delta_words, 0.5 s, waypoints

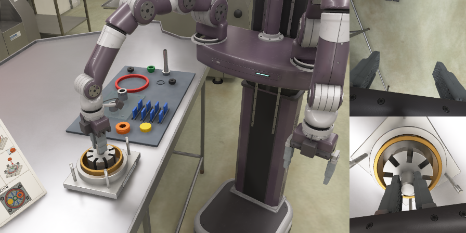R -269 710 880, -1 100 0, 70 0 -72, 24. L 324 637 670, 0 100 0, 80 0 -60, 94. Base. Camera 1630, -2 56 83, 100 3 0

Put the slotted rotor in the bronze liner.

R right 1 down 7 tipaway 0 close 24 L right 1 away 1 tipaway 0 B500500500
